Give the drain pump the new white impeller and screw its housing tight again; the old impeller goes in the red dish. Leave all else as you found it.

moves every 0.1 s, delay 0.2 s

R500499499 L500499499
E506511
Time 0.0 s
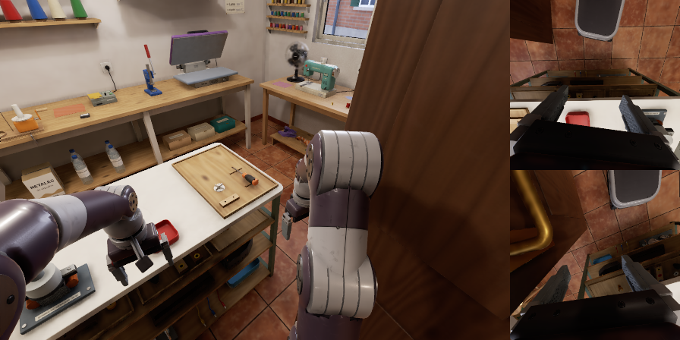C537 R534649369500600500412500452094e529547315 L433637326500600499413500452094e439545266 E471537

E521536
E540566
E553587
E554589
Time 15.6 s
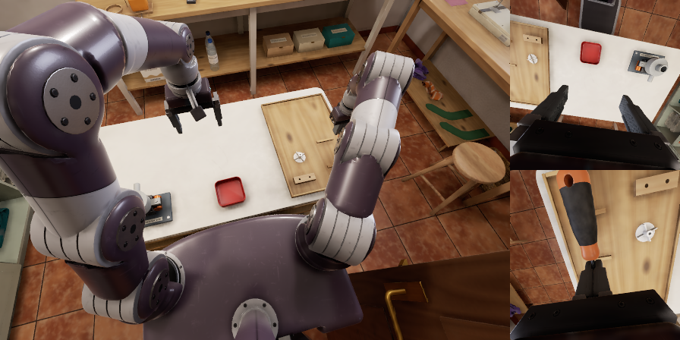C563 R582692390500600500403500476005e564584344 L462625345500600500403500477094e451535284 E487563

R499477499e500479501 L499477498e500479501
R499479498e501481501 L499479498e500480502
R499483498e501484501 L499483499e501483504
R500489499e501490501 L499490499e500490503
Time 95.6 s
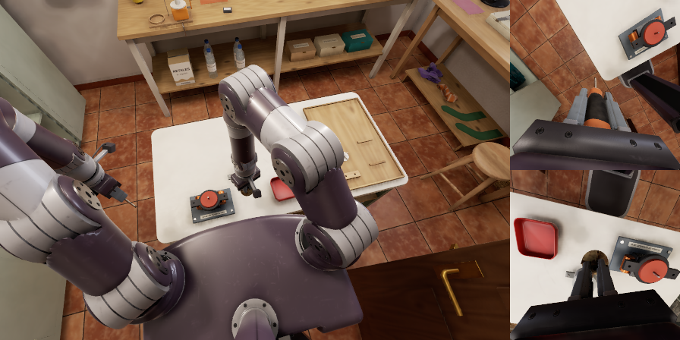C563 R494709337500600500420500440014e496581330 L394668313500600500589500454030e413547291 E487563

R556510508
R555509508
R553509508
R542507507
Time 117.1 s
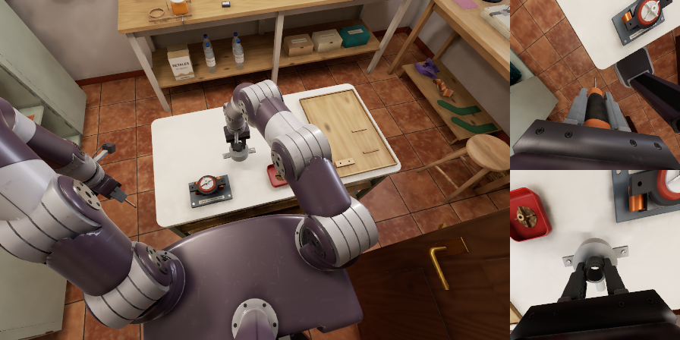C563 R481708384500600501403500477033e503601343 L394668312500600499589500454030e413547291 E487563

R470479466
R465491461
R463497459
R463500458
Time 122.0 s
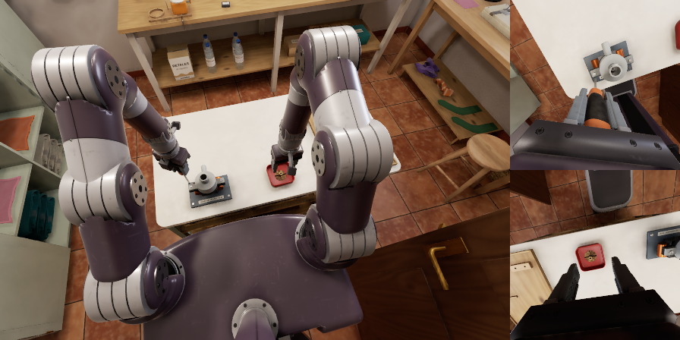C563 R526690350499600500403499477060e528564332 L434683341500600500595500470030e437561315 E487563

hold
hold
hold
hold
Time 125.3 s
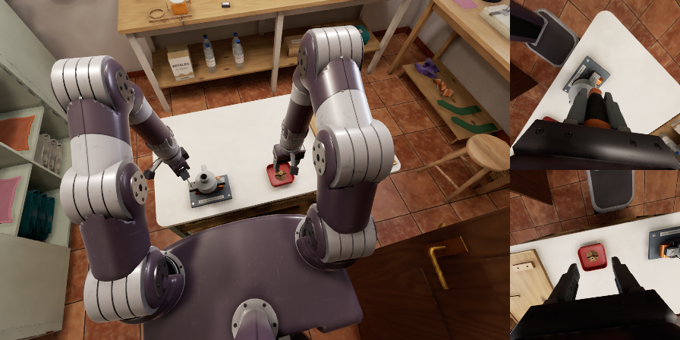C563 R527689350500600500403500477060e529564333 L433690342500600500442500581030e436567319 E487563

L499506499500560501500
L499505498500556501500
L499500498500535501500
L499494498500509500500
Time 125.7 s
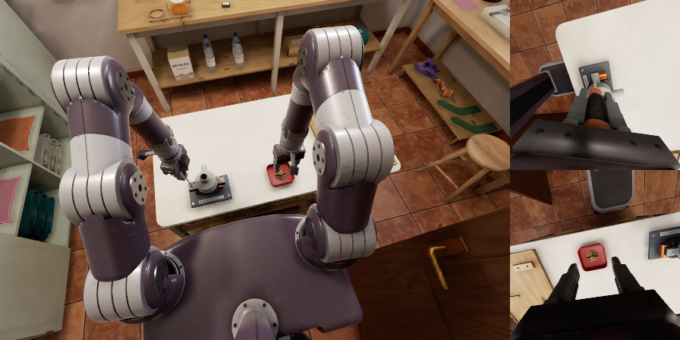C563 R527689350500600500403500477060e529564333 L433690342500600500526500597030e436567319 E487563

L499493498500478500500
L500496498500454500500
L501499497500443500500
L500499498500441499500
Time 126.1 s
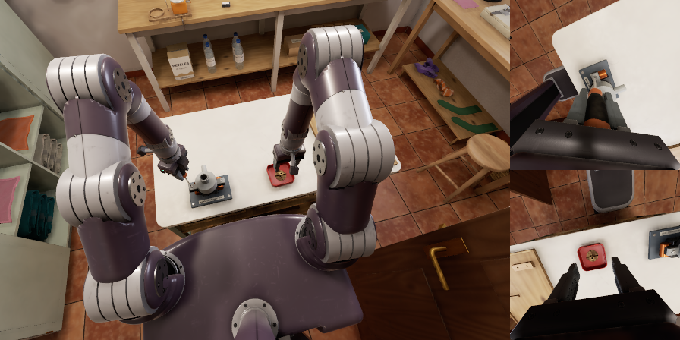C563 R527689350500600500403500477060e529564332 L434689341500600500522500598030e437565317 E487563

L500499499500441499500
L500499500500441499500
L500499499500441500500
L500499499500441500500
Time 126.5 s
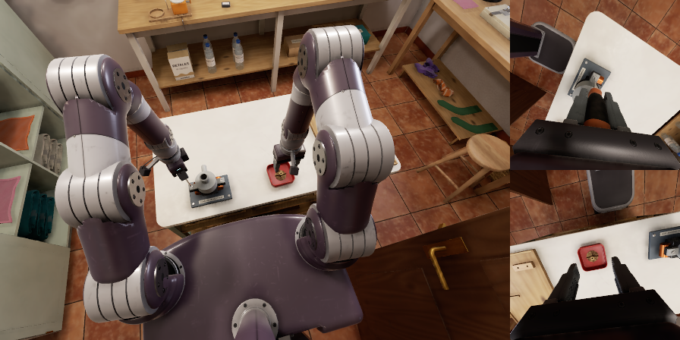C563 R527689350500600500403500477060e529564333 L433689341500600500438500579030e437565317 E487563

L501499499500441499500
L501499499500441499500
L501499498500440499500
L500499499500441499500
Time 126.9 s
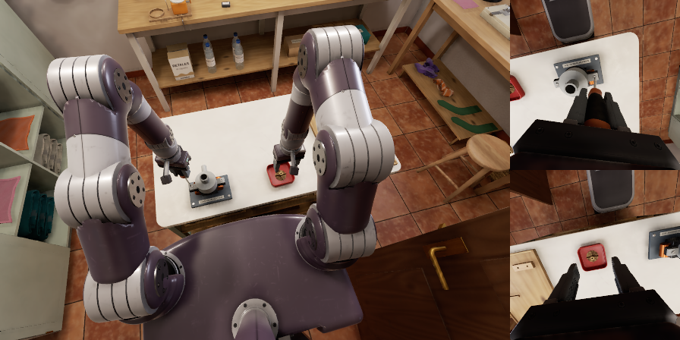C563 R527689350500600500403500477060e529564333 L434689341500600500400500502030e437565317 E487563

L500499499500440500500
L500499499500441500500
L501499499500441499500
L500499499500440499500
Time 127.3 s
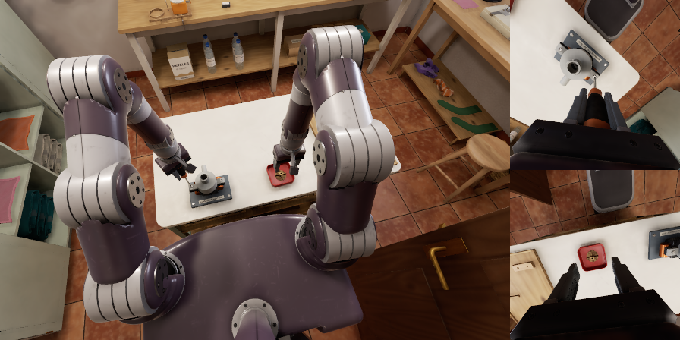C563 R527689350500600500403500477060e529564333 L434689341500600500435500424030e437565317 E487563

L500499499500441500500
L500499499501442500500
L500499499501441500500
L500499499500444500500
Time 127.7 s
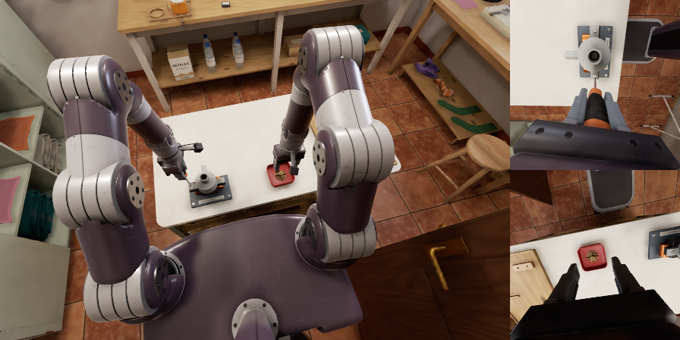C563 R527689350500600500403500477060e529564333 L434689341500600500518500402030e437565317 E487563

L500499500500465500500
L500499499500487500500
hold
hold
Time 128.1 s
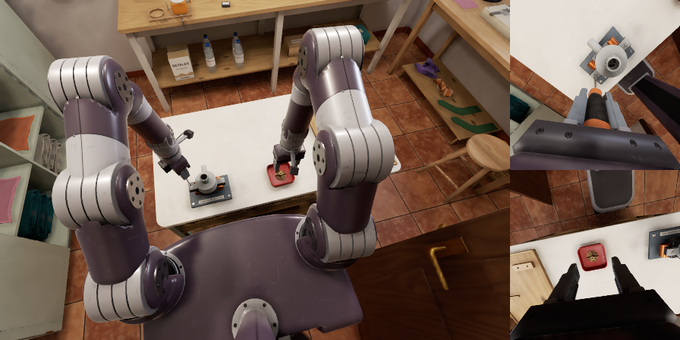C563 R527689350500600500403500477060e529564333 L434689341500600500573500432030e437565317 E487563

L500499499500500500500
hold
L500499499500487500500
L500499499500463500500
L500499499500460500500
L500499499501479500500
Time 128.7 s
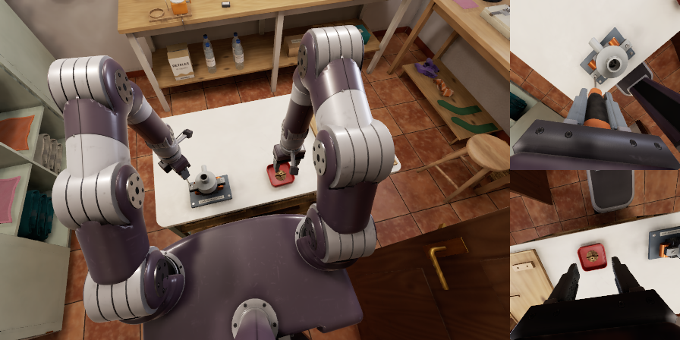C563 R527689350500600500403500477060e529564333 L434689341500600500579500438030e437565317 E487563

hold
hold
L500503499500500500500
L501506499500504500500
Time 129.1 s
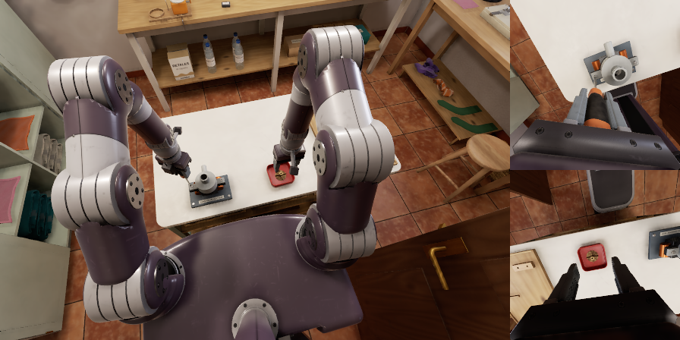C563 R527689350500600500403500477060e529564333 L434689341500600500596501470030e437565317 E487563

L501507499500524500500
L500506499500547500500
L500506498500557500500
L500506498500559500500
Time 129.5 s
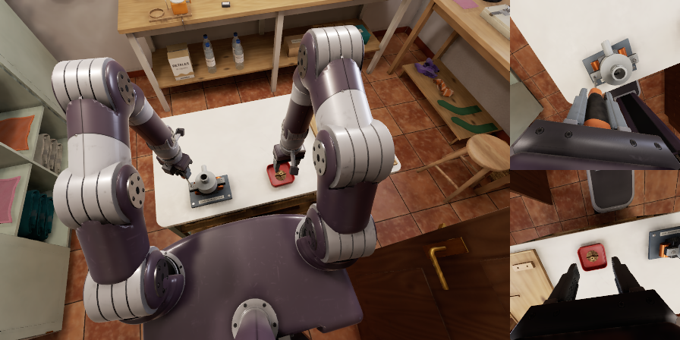C563 R527689350500600500403500477060e529564333 L434690341500600500590500456030e437567318 E487563

L500506498499560500500
L500506498499561501500
L500506498500561501500
L500506498500560500500
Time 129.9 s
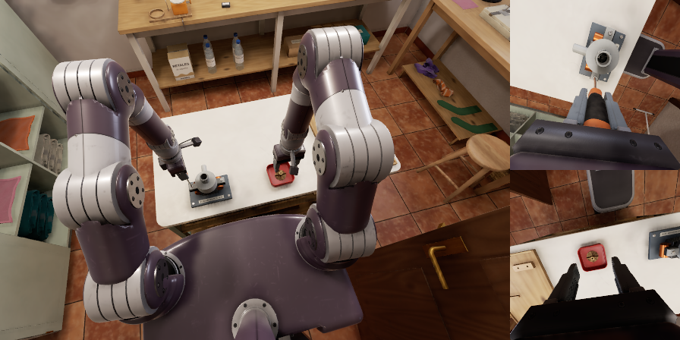C563 R527690350500600500403500477060e529564334 L434690342500600500526500403030e437567318 E487563

L499506498499559500500
L499506498500560500500
L499506498500559501500
L500506498500560501500
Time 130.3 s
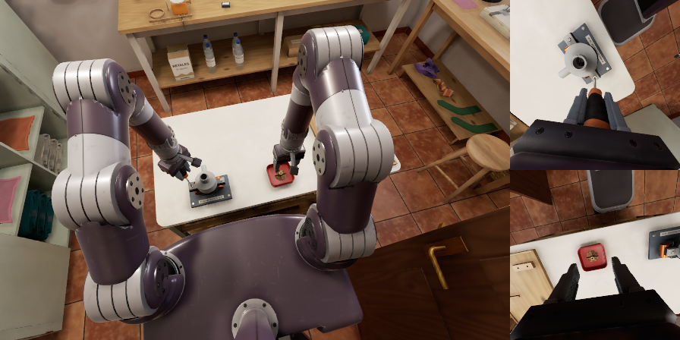C563 R527690350500600500403500477060e529564333 L434690342500600500441500420030e437567318 E487563

L500506498500561501500
L499506498500561501500
L499506498500560500500
L499506498500560500500
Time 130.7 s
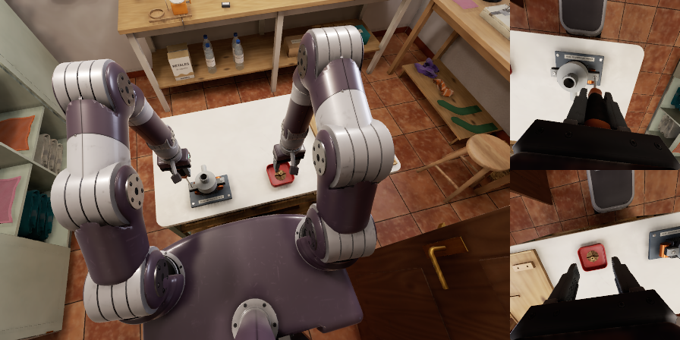C563 R527690350500600500403500477060e528564333 L434690342500600500400500506030e436567318 E487563

L499506498500560501500
L500506499500561502500
L500506499500561501500
L499506498500560500500
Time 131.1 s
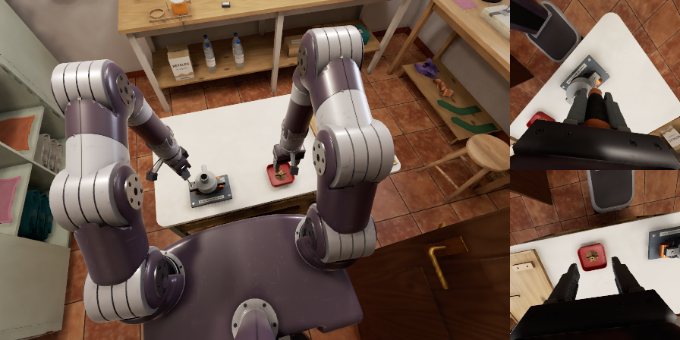C563 R527689350500600500403500477060e529564333 L434690342501600500433500574030e437567318 E487563

L499506498500560500500
L500505498500556500500
L500500498500535501500
L500495498500510500500
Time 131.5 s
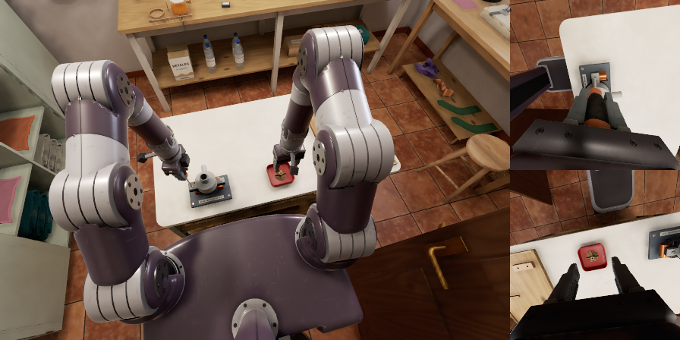C563 R527689350500600500403500477060e529564333 L434690342500600500516500599030e437567318 E487563

L500494499500478500500
L500496498501454500500
L500498498500443500500
L500499498500441499500
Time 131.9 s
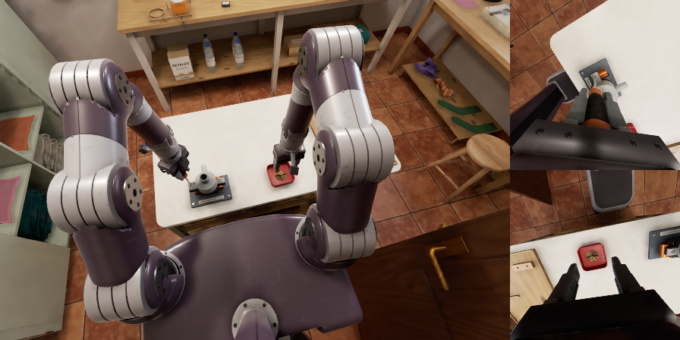C563 R527689350500600500403500477060e529564332 L434689341500600500531500595030e437566316 E487563

L500499499500441499500
L500499499500441499500
L500499499500441500500
L500499499500440500500
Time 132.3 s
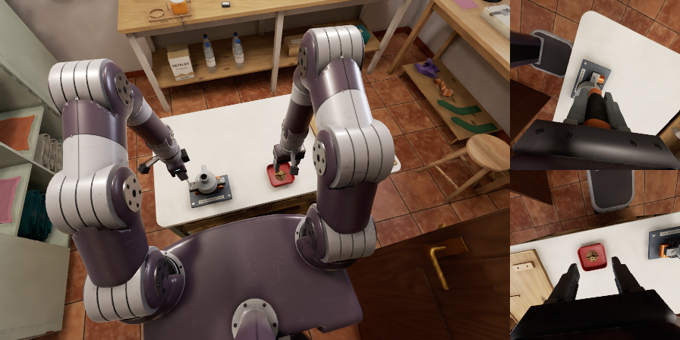C563 R527689350500600500403500477060e529564333 L434689341500600500448500585030e437566316 E487563

L501499499500441499500
L501499498500441499500
L500499498500441500500
L500500499500441500500
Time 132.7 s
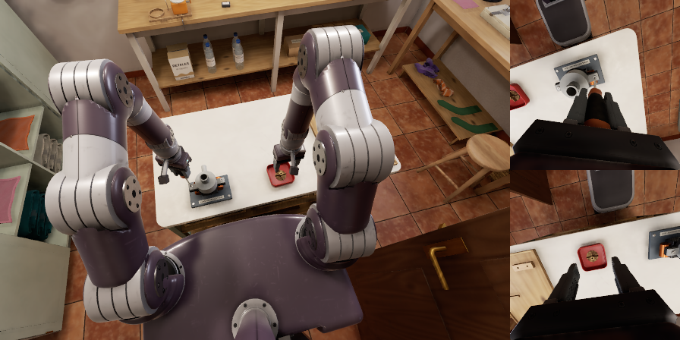C563 R527689350500600500403500477060e529564333 L434689341500600500401500513030e437566316 E487563

L501500499500441499500
L501499499500441499500
L500499499501440500500
L500499499500441500500
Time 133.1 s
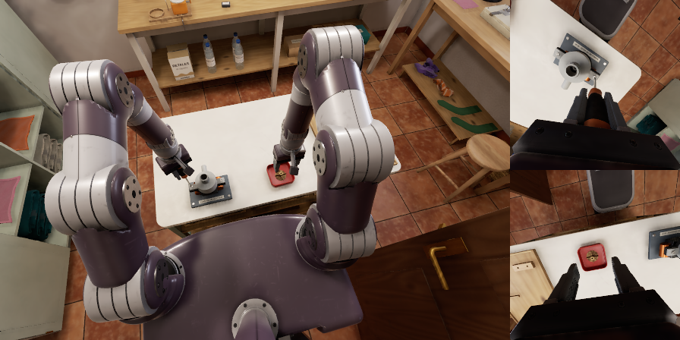C563 R527689350500600500403500477060e529564333 L434689341500600500427500432030e437566316 E487563

L500499499500441499500
L500499500500441500500
L500499500500440500500
L500499499501441500500
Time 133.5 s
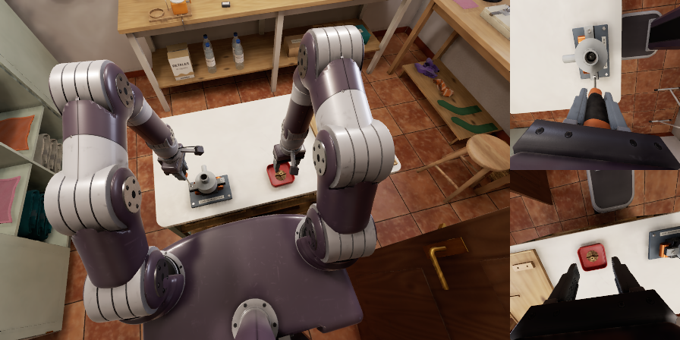C563 R527689350500600500403500477060e529564333 L434689341500600500507500400030e437566316 E487563

L500499499501440500500
L500499499500445500500
L500499499500465500500
L500499499500487500500
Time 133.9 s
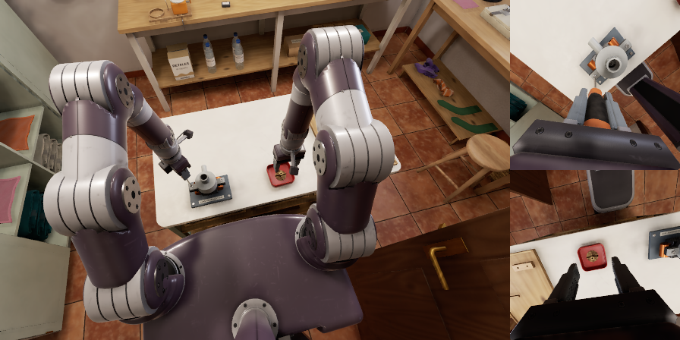C563 R527689350500600500403500477060e529564333 L434689341500600500582500442030e437566316 E487563

hold
hold
hold
hold
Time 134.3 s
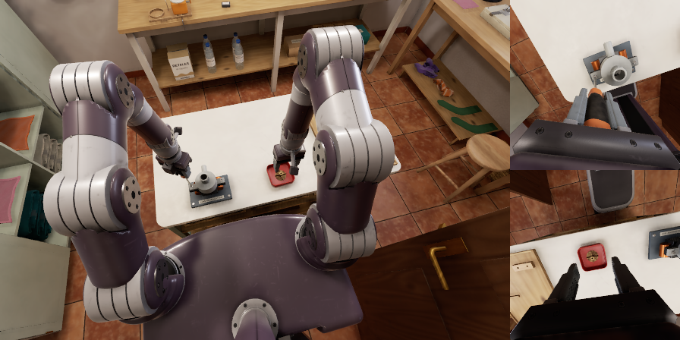C563 R527689350500600500403500477060e529564333 L434689341500600500596500470030e437566316 E487563

L500499498
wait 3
L500502499
L500505500500503500500
L500506500500524500500
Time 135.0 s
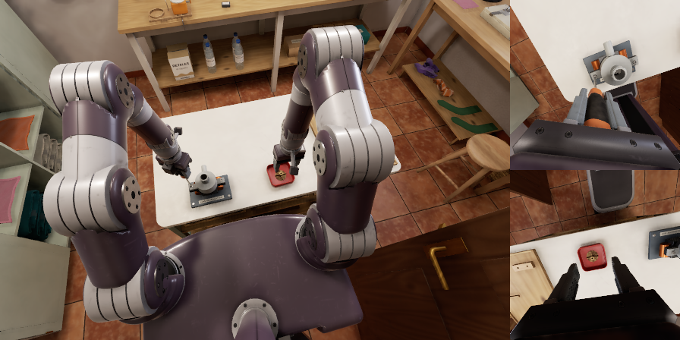C563 R527689350500600500403500477060e529564333 L434689341500600500595500470030e437566316 E487563

L500506498500547500500
L500505498501558500500
L500506498500559500500
L500506499499560500500
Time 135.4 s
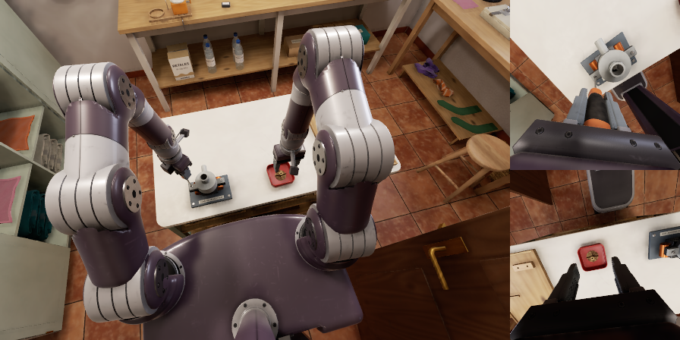C563 R527690350500600500403500477060e529564333 L434691342500600500579500439030e437568317 E487563

L500506499500560500500
L500506498500560500500
L500506498500560501500
L500506498500560501500
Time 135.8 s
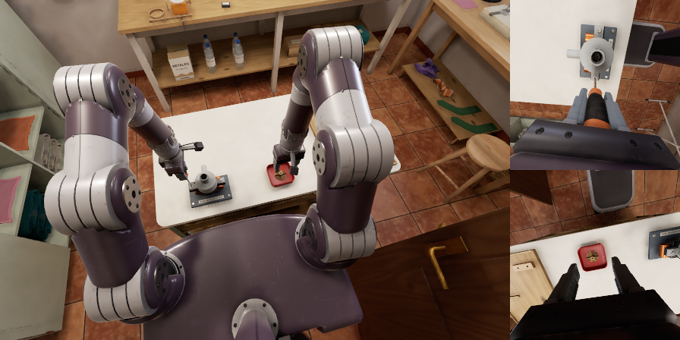C563 R527690350500600500403500477060e529564333 L434690342500600500503500400030e437568317 E487563

L500506498500559500500
L499506498500560500500
L499506498500560500500
L499506498500560501500
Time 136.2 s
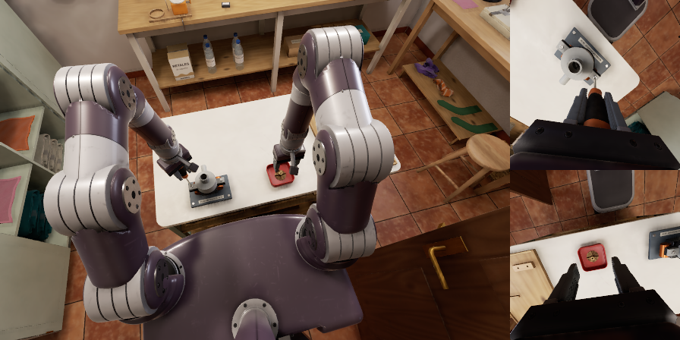C563 R527690350500600500403500477060e528564333 L434690342500600500424500434030e437568317 E487563

L500506498500559501500
L499506499500559501500
L499506499500560501500
L499506499500561500500
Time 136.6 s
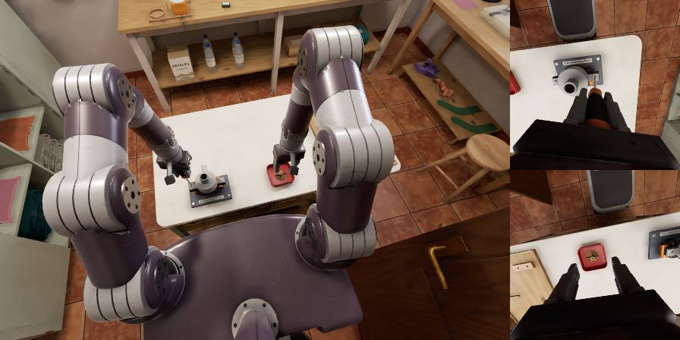C563 R527689350500600500403500477060e529564333 L434691342500600500401500517030e437568317 E487563

L499506499500560500500
L499506499501559501500
L500506498501560501500
L500506499501560501500
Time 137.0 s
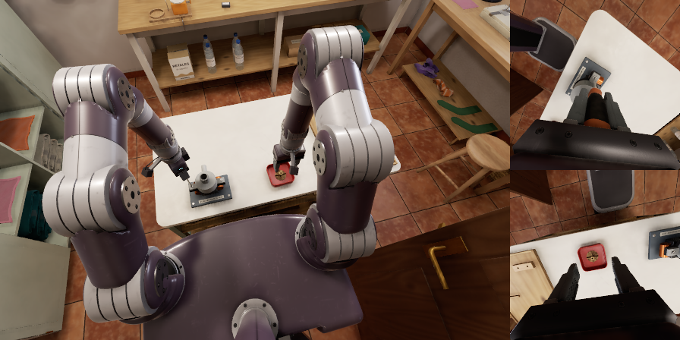C563 R527689350500600500403500477060e529564333 L434691342501600500451501587030e437568317 E487563

L500505499500556501500
L499500499500535500500
L499494499501510499500
L499493498501478500500
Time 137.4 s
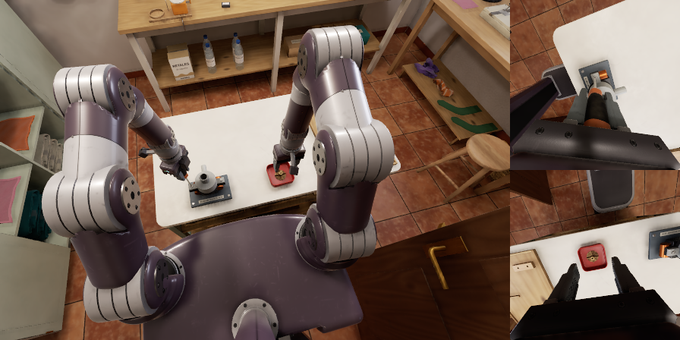C563 R527689350500600500403500477060e529564333 L434691342499600500534500594030e437568317 E487563

L500495498500454500500
L501498497500443500500
L501499498500441500500
L501500499500441499500
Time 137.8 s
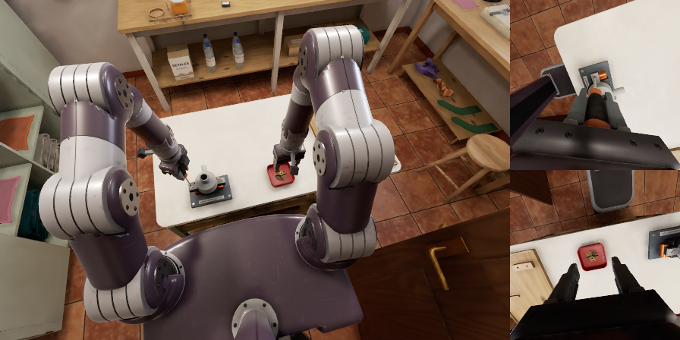C563 R527689350500600500403500477060e529564332 L434689341500600500512500599030e437566315 E487563

L500500500500440499500
L500499499500440499500
Re500501500 L500499498500441499500e499499504
L500499498500441500500
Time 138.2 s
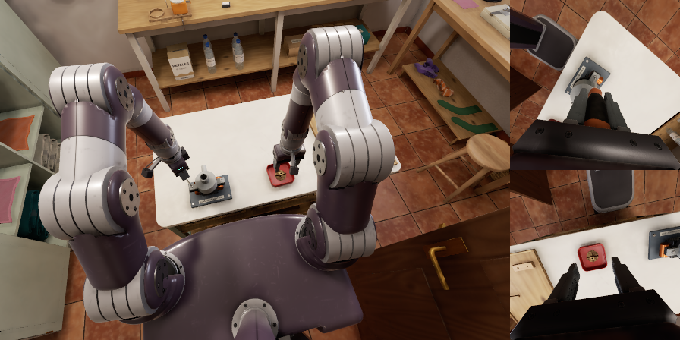C563 R527689350500600500403500477060e529564333 L434689341500600500430500572030e437567315 E487563

L501499499500440500500
L501500500500441499500
L500499499500440499500
L500499499500440500500
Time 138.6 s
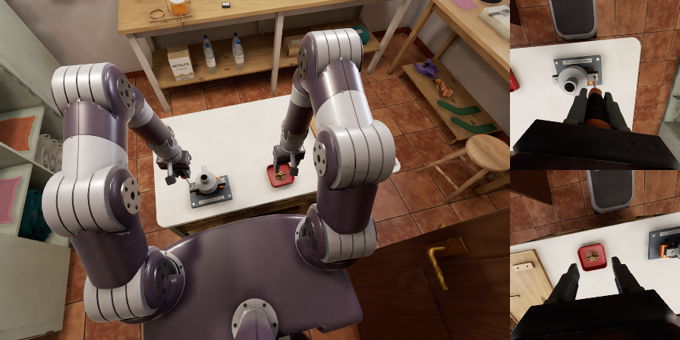C563 R527691350500600500403500477060e529565333 L434690341500600500400500492030e437567316 E487563

L500499499501441500500
L501499499501441499500
L500499499500440499500
L500499499500441500500
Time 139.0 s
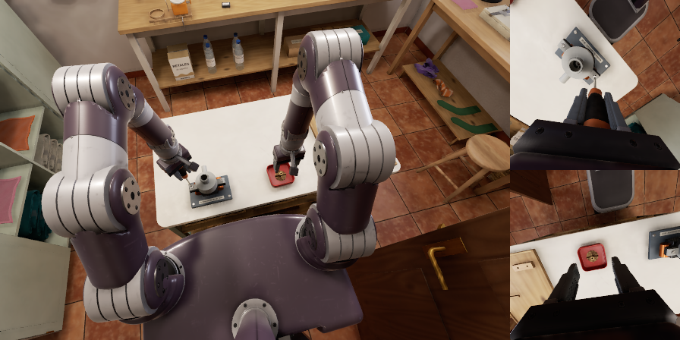C563 R527690350500600500403500477060e529565332 L434690341500600500444500417030e437567315 E487563

L500499499500442500500
L500499499500441499500
L500499499500440499500
L500499499500441500500
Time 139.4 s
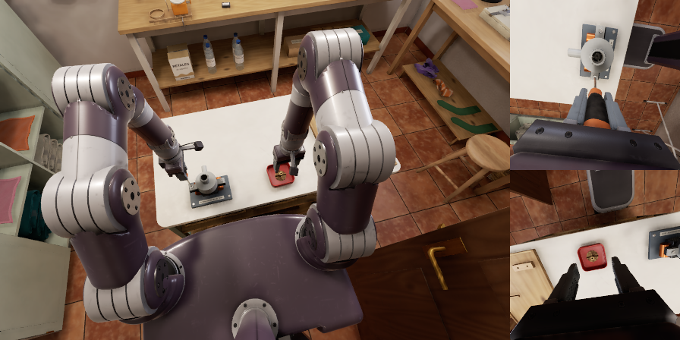C563 R527690350500600500403500477060e529565332 L434690341500600500529500404030e438567315 E487563

L500499499500445500500
L500499499501465500500
hold
L500499499500498500500
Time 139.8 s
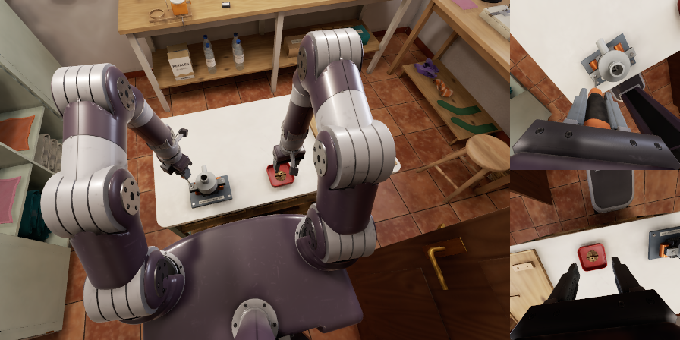C563 R527690350500600500403500477060e529565332 L434690341500600500592500460030e437568315 E487563

hold
hold
L500502499
L499505499500504500500
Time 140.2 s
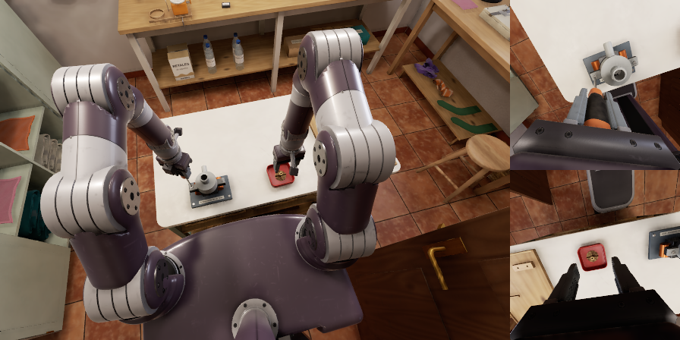C563 R527690350500600500403500477060e529565332 L434690341500600500596500471030e437567315 E487563

L499506499500524501500
L500506498501547501500
L500506498501558500500
L500506498500559500500
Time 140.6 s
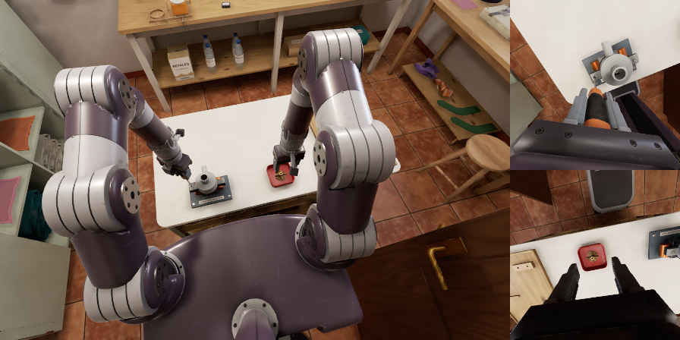C563 R527690350500600500403500477060e529565333 L434692341500600500590500457030e437569316 E487563

L500506499499560500500
L500506498500560501500
L500506498500561501500
L500506497500560501500
